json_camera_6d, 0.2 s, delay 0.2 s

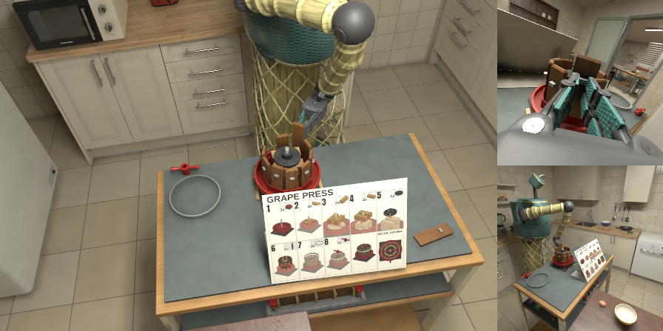R 189 -129 1503, -47 70 -53, -88 -32 36, 15. Base. Camera 2110, -8 -65 -76
{"arm": {"position": [0.189, -0.129, 1.503], "rotation": [-0.082, -0.638, -0.765, -0.878, -0.317, 0.358], "gripper": 0.015}, "base": [0.000, 0.000, 0.000]}

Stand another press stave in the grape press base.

{"arm": {"position": [0.181, -0.104, 1.500], "rotation": [-0.077, -0.644, -0.761, -0.883, -0.311, 0.353], "gripper": 0.007}, "base": [0.000, 0.000, 0.000]}
